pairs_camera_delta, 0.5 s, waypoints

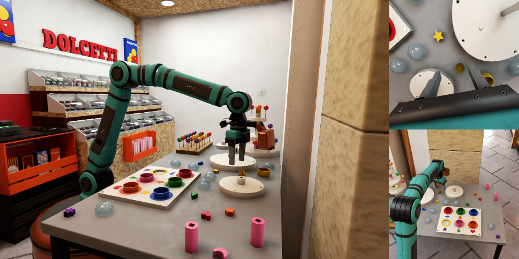R 166 119 887, -2 99 15, 65 -10 75, 64. Camera 1101, 1 -99 -15

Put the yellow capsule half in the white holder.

position x=+115 y=+9 z=+17 rotation rx=+0.2 ry=+0.0 rz=-0.3
